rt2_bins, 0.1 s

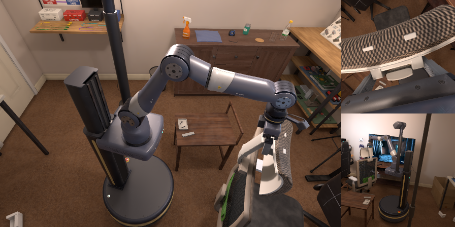R 634 -23 1193, 18 -3 -98, -14 -99 0, 107. Base. Camera 369 -525 1783, -16 65 -74, 96 27 4

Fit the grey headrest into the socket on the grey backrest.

0 126 128 127 127 126 128 31 128 128 128
